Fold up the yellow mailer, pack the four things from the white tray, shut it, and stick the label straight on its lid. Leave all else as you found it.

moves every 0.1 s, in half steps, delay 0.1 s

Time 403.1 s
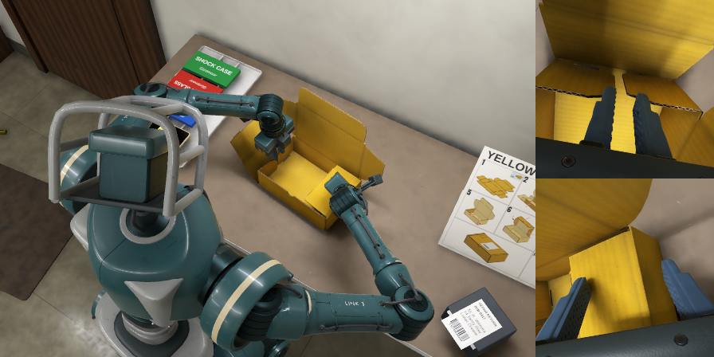C558 R543826444510576564568541440069e561770339 L497827473506600507566491575019e418771477

R497522503482500479500
R500526502479500477487
R502530500477500476500
R502532499477500476490
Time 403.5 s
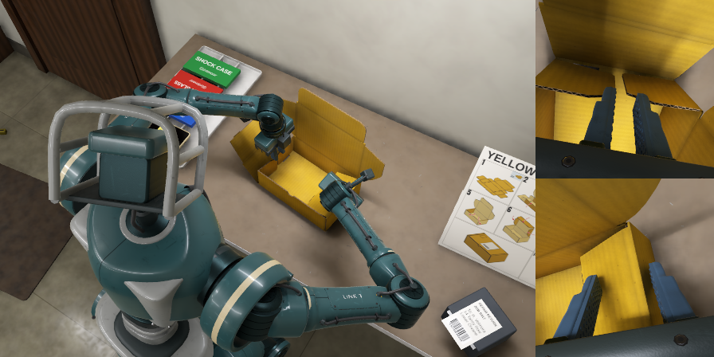C558 R543829444522581555573524436044e560771346 L497827473506600507566491575019e418771477

R505534495478500478490
R505532495483500484490
R505524497490500491493
R503512497494500499492
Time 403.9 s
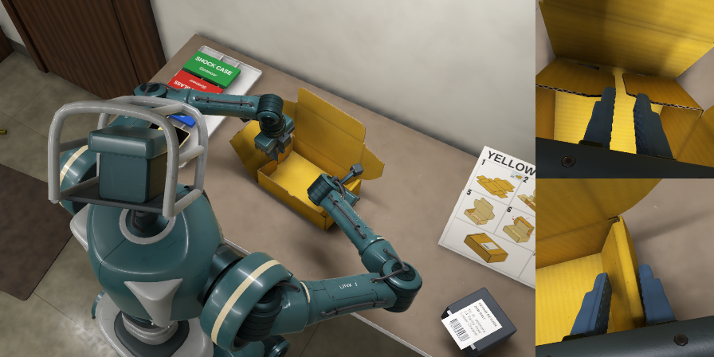C558 R544833443536583543575502434026e558771354 L497827473506600507566491575020e418771477

R505504497
R505502495498500501490
R507498496498500500490
R508498494498500500490
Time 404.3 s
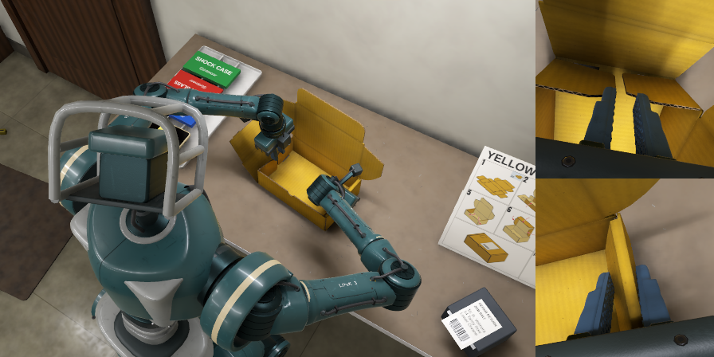C558 R544834443536583542575501434023e558771354 L497827473506600507566491575019e418771477

R510498494496502499490
R510498494497502497490
R509500496497502497490
R507500497497502497505 L496510501
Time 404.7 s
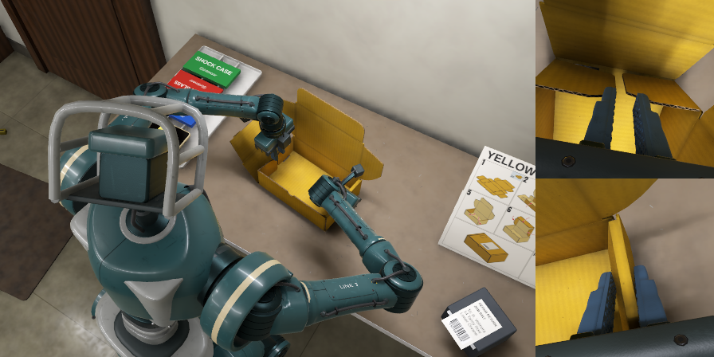C558 R544833442535583542575502434019e558771353 L497827473506600507566491575019e418771477

L496502501
R507502497 L496492501
R507508497497500497500 L493474503496500501500e494480509
R505514497495502495500 L492456506492500498500e487476511
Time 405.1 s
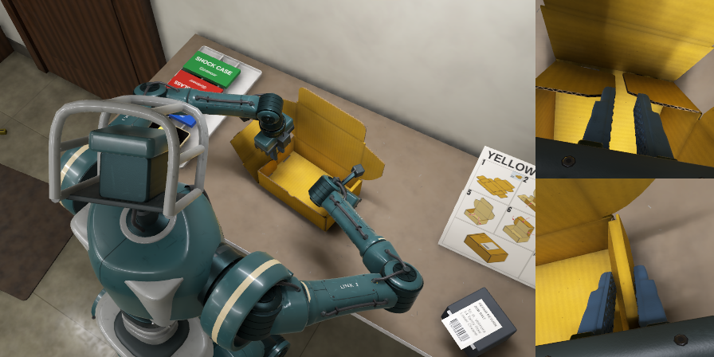C558 R545833442535584542575501434020e558771353 L496826473506600506566492575020e418770478

R501518496494502492500 L487446511487500495500
R501526494492502492500 L481448512481502493504
R500532492491502494500 L482454514482502496500
R500538492491502494500 L487466511486500497500
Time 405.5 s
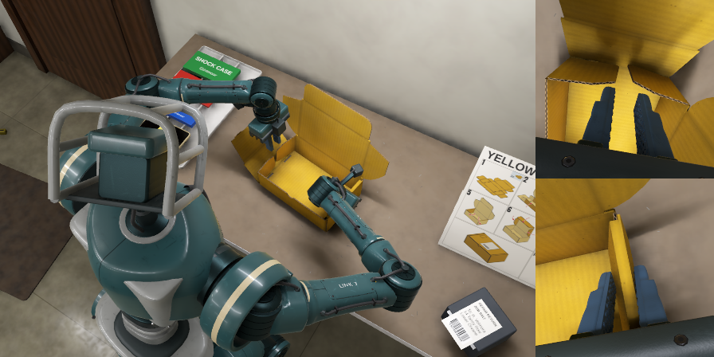C558 R545834442538583541576498435020e558771354 L493816475509600497566496575024e414766480

R500538492 L494484507490500498500
hold
hold
R500532492492502498490
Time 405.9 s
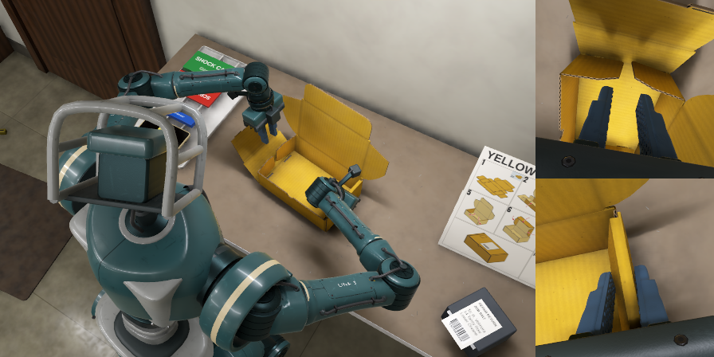C558 R545835442540582541576496435021e557771355 L491812476511599490566500575024e411765480

hold
hold
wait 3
L503502503
hold
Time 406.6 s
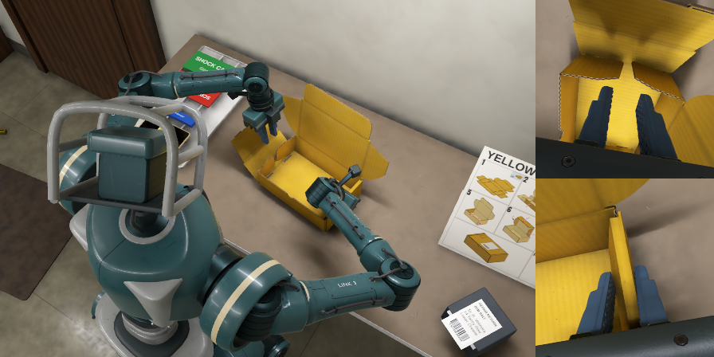C558 R545835442539582541576496435020e557771355 L491812476511599490566500575024e411765480

L503504503
hold
hold
R499526494492504500500
R499520498493504503508
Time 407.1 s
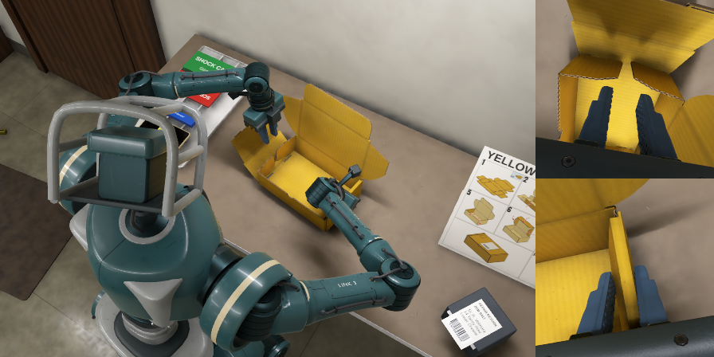C558 R545835442539582541576496435020e557771355 L492812476511599490566500575024e411765480

R498512500497502503500
R497500505499500504510
R496492507503500505500
R497488505
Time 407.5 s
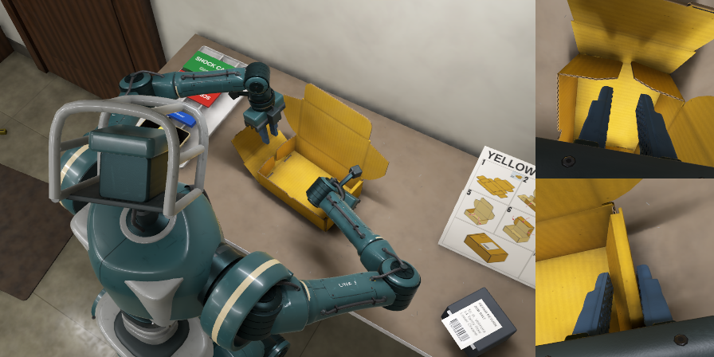C558 R545836442537584540575498434030e557772355 L492812476510599490566500575024e411765480

R497494503501500502497
R500498502 L500500500
hold
hold
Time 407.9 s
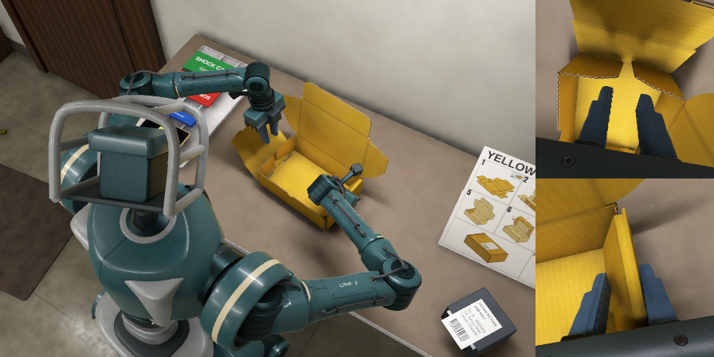C558 R544834443536584541575500434030e558771355 L492812476510599490566500575024e411765480

R498502501
R497506503
R497508503
R498508501500500500495
R498504500
